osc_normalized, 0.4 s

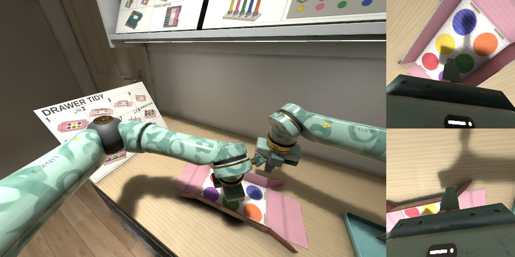R 574 -180 869, 14 -10 -99, -23 -97 7, 0. L 489 -48 838, 30 -15 -94, -92 -29 -25, 0. Base. Camera 224 18 1238, 82 17 -55, 21 -98 0

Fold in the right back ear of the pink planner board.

[0.023, -0.171, -0.188, -0.056, -0.104, 0.000, 0.99, 0.078, 0.118, -0.006, -0.199, 0.366, 0.689, 1.00, 0.000, 0.000, 0.000]
